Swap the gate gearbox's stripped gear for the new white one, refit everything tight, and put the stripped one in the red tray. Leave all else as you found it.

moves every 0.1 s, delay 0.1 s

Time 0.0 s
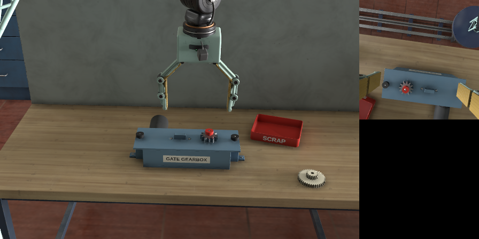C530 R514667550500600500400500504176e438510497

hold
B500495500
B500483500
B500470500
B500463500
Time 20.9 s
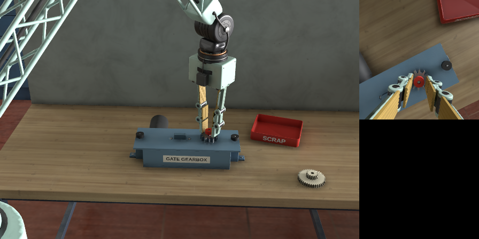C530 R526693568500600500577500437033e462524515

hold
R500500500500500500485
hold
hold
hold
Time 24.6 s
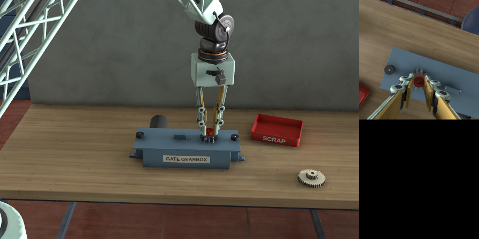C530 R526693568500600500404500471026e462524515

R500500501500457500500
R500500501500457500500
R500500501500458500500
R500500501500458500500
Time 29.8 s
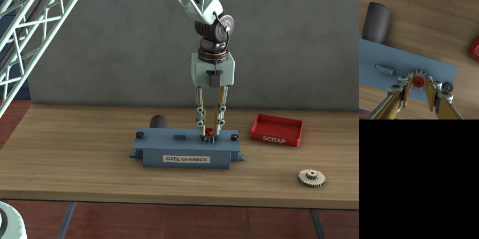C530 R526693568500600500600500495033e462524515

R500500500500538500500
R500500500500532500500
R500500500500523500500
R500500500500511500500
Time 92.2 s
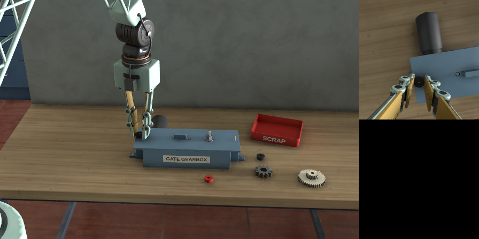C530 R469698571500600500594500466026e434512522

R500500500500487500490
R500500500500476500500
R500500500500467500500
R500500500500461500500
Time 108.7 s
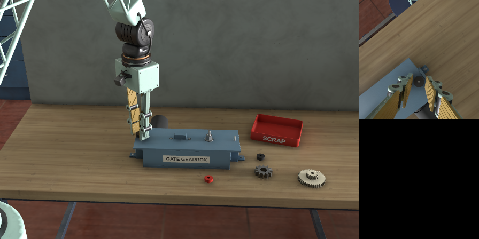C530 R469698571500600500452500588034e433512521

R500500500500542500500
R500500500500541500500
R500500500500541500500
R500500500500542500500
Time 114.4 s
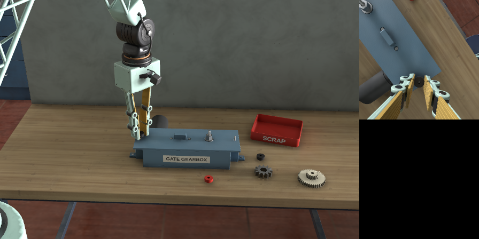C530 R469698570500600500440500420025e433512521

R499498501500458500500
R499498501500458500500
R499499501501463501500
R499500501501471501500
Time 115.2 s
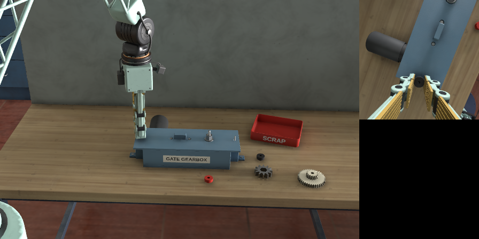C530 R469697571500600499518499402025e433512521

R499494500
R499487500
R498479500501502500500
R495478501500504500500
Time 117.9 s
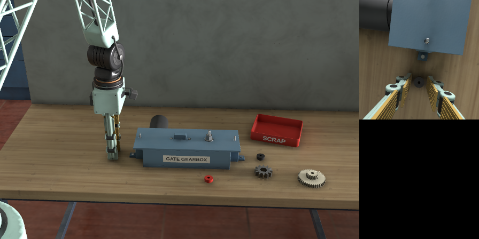C530 R447717572500600500495500400040e428521538

R501472500
R504462500500499500494
R514455499
R525455499
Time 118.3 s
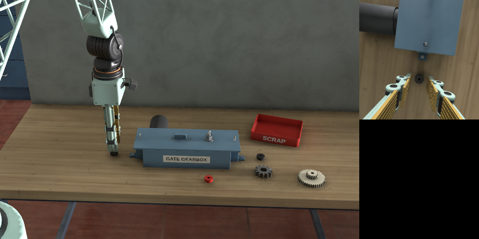C530 R449702572501600501496501400034e424511526

R536460499
R543467498
R550475498
R553481498
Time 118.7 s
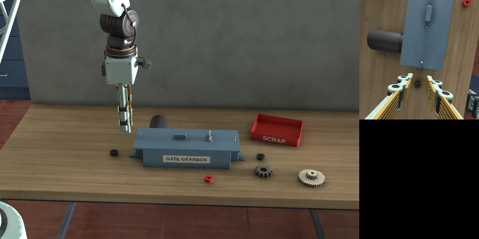C530 R463689571500600501496500400034e427506515

R555488498
R556493497
R557499497
R554505497
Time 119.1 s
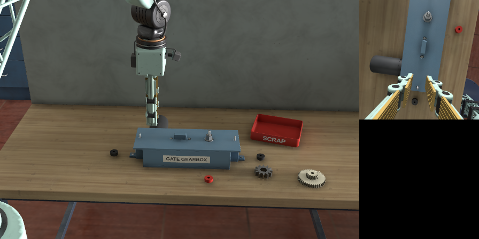C530 R489683570499600500496500400034e438509512

R543516498
R530524499
R515529500
R506529500
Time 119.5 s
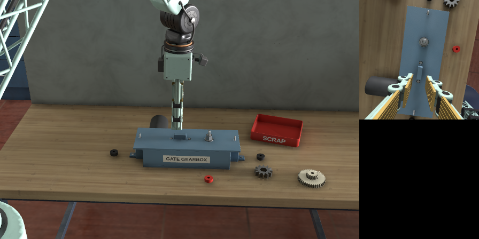C530 R502692569498600500496500400034e449517516

R501523499
R500515499
R500507500
hold
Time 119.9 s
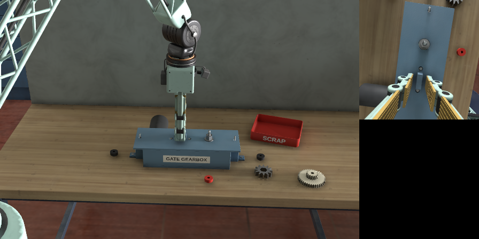C530 R502699569500600500496500400034e452520519

hold
R500500500500501500475
hold
R500500500500500500500
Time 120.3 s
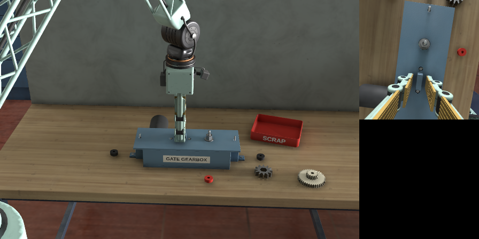C530 R502699569500600500495500400034e452520519

hold
hold
hold
hold
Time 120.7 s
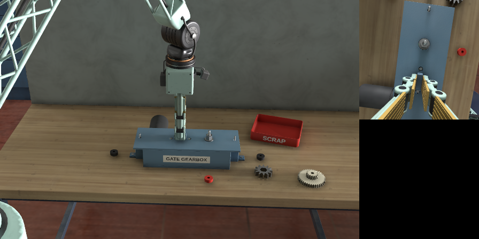C530 R502699569500600500495500400013e452520519

hold
R500494500
R500488500
R501482500
R501479500
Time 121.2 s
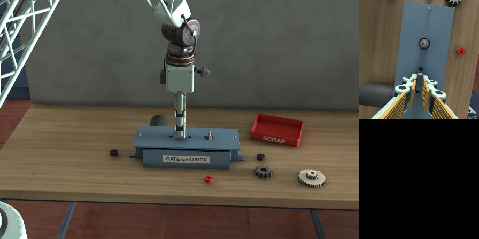C530 R502694569500600500495500400013e450518517

R500476500
R499475500
R499476501
R496478503
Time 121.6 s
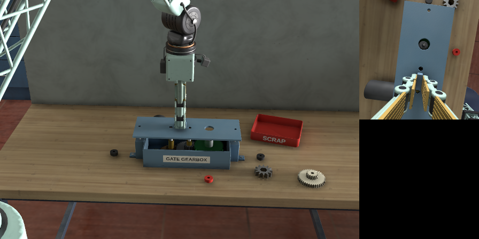C530 R502685569500600500495500400013e446514513

R485478509
R473477516
R461482523
R455488526
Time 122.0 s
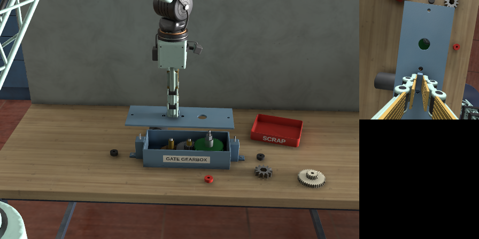C530 R492678575500600500495500400013e437509513

R452493528
R452496528
R452498528
R452499528
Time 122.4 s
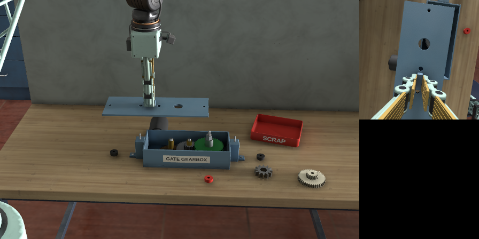C530 R469677589501600499495499400013e426508518

R451501528
R451503528
R452505528
R452506528
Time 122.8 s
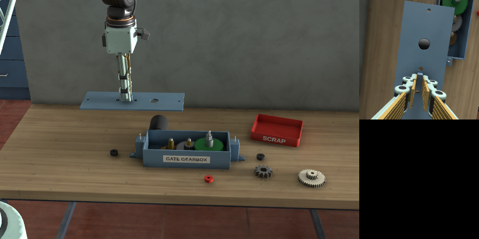C530 R449678600501600499495499400013e416508526

R453508528
R453510528
R454513528
R455516527
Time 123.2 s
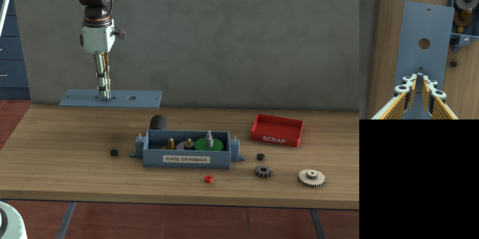C530 R432683611501600499495499400013e407512535

R462522522
R472527516
R485532509
R495535503
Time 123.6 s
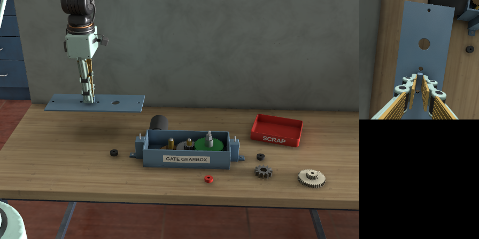C530 R419696618500600499495499400013e401519545

R501538500
R502538499
R501533500
R500526499
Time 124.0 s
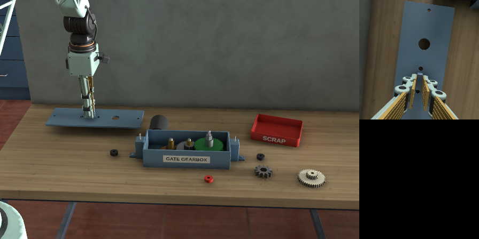C530 R419712618499600500495500400013e404527554

R500516499
R500510499
hold
R500499500
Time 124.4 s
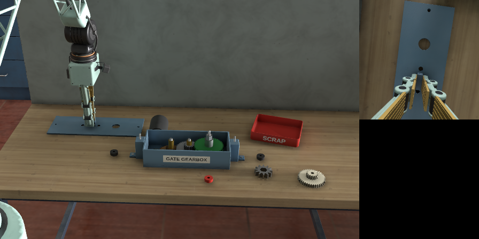C530 R419716618500600500495500400014e405531558

hold
hold
R500500500500500500520
hold
hold
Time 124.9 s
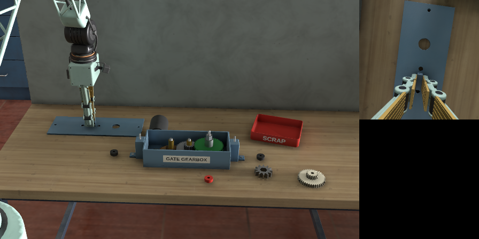C530 R419716618500600500495500400023e405531558

hold
hold
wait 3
R500494500
R500486500
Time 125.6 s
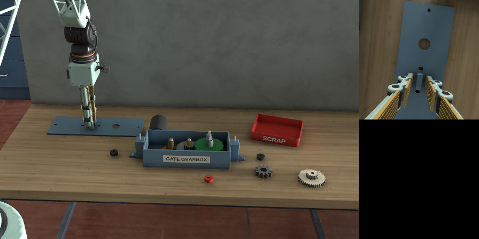C530 R419715618500600500495500400034e405530557

R500474499
R503466498500500500507
R514464494
R527467488499502500500
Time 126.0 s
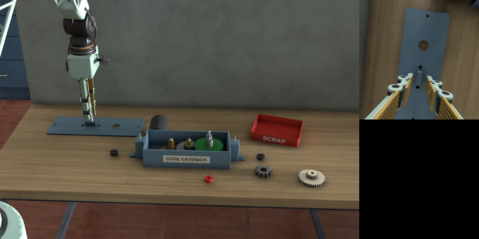C530 R421702617500600501495501400041e404522549

R538473482499503500500
R545477479500503500500
R549480477500504500500
R551482476499504500500
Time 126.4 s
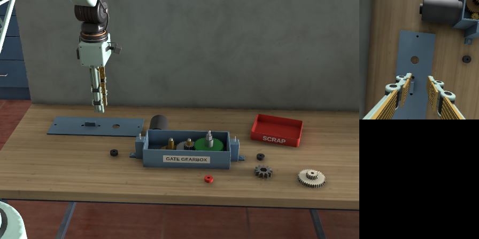C530 R439692609499600501490501400041e413516538

R551484477499503499500
R551486477499503499500
R551488476499504499500
R552488476498504499500
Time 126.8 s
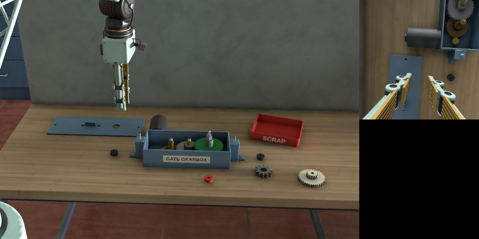C530 R458686600499600501486501401041e424513529

R552489476498504498500
R552490477499503498500
R552492476499503498500
R552493476499504498500
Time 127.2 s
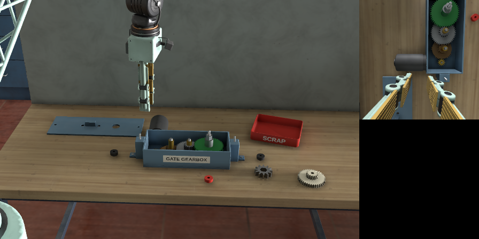C530 R479682590499600501481501402041e434512521

R552494476499504498500
R552494475499504499500
R553497476499504499500
R553500476499503498500
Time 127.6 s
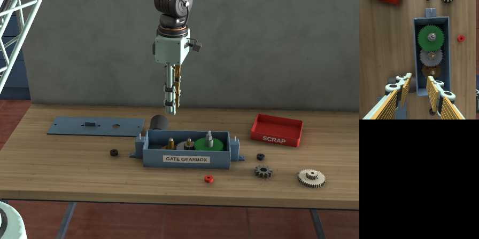C530 R501679579498600501476500403041e445514515

R551503477499503498500
R547508478499504498500
R536516484499503498500
R522524490499502498500
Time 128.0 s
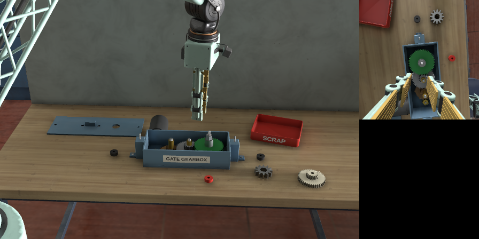C530 R523682569498600500470500404041e457519512

R510533496
R503539500
R500538501500500498500
R499533501
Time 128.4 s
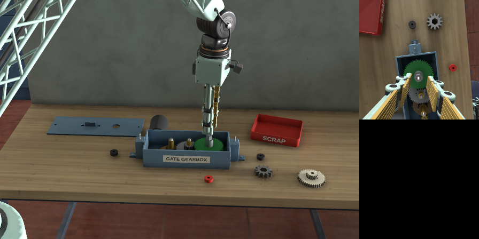C530 R526695568499600499470499405041e464526516

R499524500
R499516500
R500507500
hold
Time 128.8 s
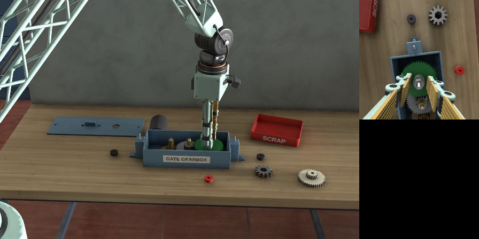C530 R526704568500600500470500405041e467530519

hold
R500500500500500500481
R500500500
hold
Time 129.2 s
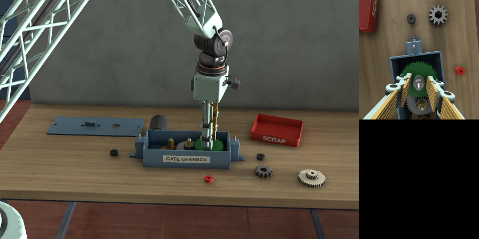C530 R526704568500600500470500405028e467530519

hold
hold
R500499500500500500493
R500499500500500500504
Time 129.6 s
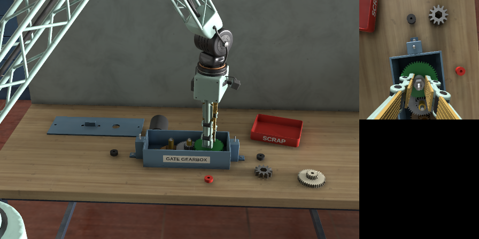C530 R526704568500600500470500405027e467530519

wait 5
R500494500
R500487500
R500477500
R500471500
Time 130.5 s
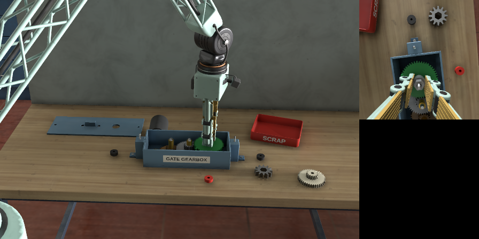C530 R526699568500600500470500405027e465527517

R500468500
R499468500
R500469500
R501470501
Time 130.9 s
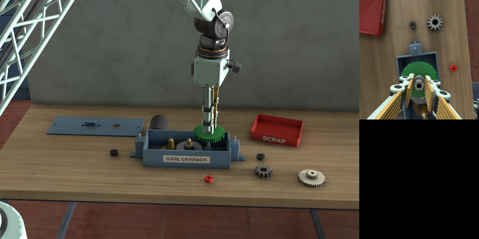C530 R525688568500600500470500405027e459521512

R502474507
R503481515
R507494529
R510507540
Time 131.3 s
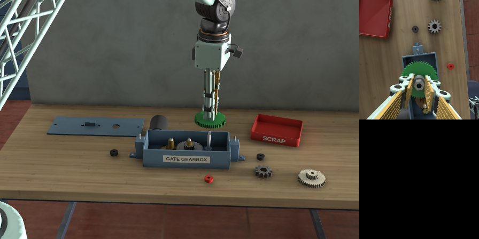C530 R526678572500600500470500405027e457520514

R512518547
R512523548
R512526547
R511529545
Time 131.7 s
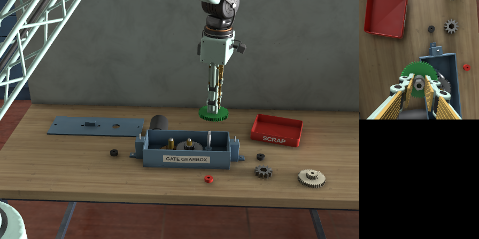C530 R531685591499600498470497405027e464534528

R511532544
R510535542
R509538537
R507538530
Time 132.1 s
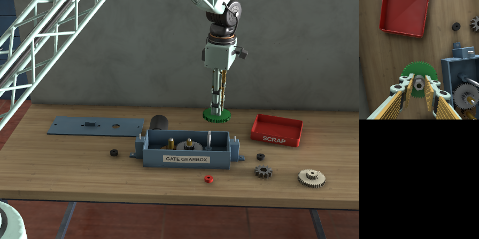C530 R536699609498600498470497405027e470551541

R506534519
R503526509
R501517503
R500510501
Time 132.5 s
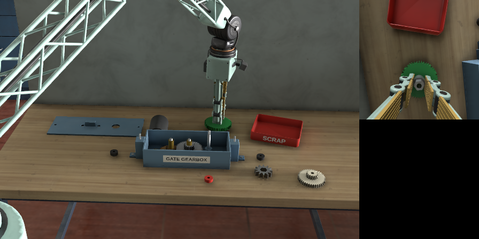C530 R538713617500600499470499405027e472560546

R500505499
hold
hold
R500500500
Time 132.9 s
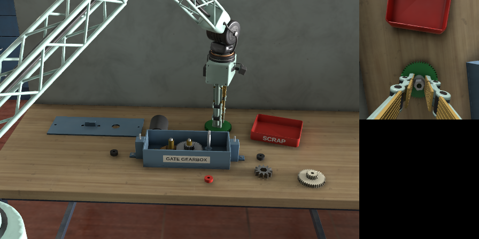C530 R538714616500600500470500405027e473560546

R500500500500500500514
hold
hold
hold
hold
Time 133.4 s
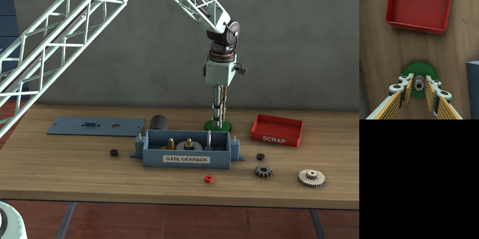C530 R538714616500600500470500405041e473560547

hold
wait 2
R500494500
R500485500
R500471500
